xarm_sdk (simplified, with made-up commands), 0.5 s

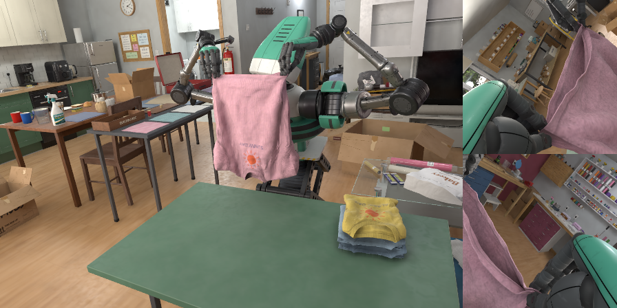R 344 -168 487, 34 27 -90, 72 54 44, 0, tips 13 36 125, 17 50 125, 5 48 126, -13 47 122, -28 49 109. L 347 98 489, 42 -26 -87, -39 82 -43, 0, tips 14 -41 125, 19 -54 127, 4 -47 126, -13 -47 121, -27 -49 109. Base. Camera 1428 480 628, -82 -47 -34, -47 88 -9
right.set_servo_cartesian([343.7, -168.1, 487.2, 154.2, -0.3, 127.4])
right.set_gripper_position(0)
right.move_thumb(13.4, 35.5, 125.4)
right.move_index(17.1, 49.8, 125.1)
right.move_middle(4.7, 48.4, 126.1)
right.move_ring(-12.6, 47.1, 121.7)
right.move_little(-27.7, 48.5, 108.7)
left.set_servo_cartesian([347.4, 98.0, 489.3, -153.8, 14.0, -147.7])
left.set_gripper_position(0)
left.move_thumb(14.0, -41.1, 125.0)
left.move_index(19.4, -53.9, 126.5)
left.move_middle(3.6, -47.1, 126.2)
left.move_ring(-12.5, -47.0, 121.2)
left.move_little(-27.2, -49.2, 109.3)
base.move(0.0, 0.0, 0.0)

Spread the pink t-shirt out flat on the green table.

right.set_servo_cartesian([286.4, -167.5, 466.6, 157.8, 4.3, 136.2])
right.set_gripper_position(3)
right.move_thumb(17.3, 60.7, 115.6)
right.move_index(19.3, 35.6, 119.4)
right.move_middle(4.5, 42.0, 122.6)
right.move_ring(-12.6, 47.6, 121.7)
right.move_little(-27.5, 48.4, 108.7)
left.set_servo_cartesian([290.8, 98.0, 468.6, -157.6, 7.1, -152.0])
left.set_gripper_position(4)
left.move_thumb(18.2, -66.9, 113.8)
left.move_index(19.4, -38.0, 120.4)
left.move_middle(4.7, -39.9, 122.2)
left.move_ring(-12.5, -47.2, 121.6)
left.move_little(-27.1, -49.5, 109.3)
base.move(0.0, -0.1, 0.0)
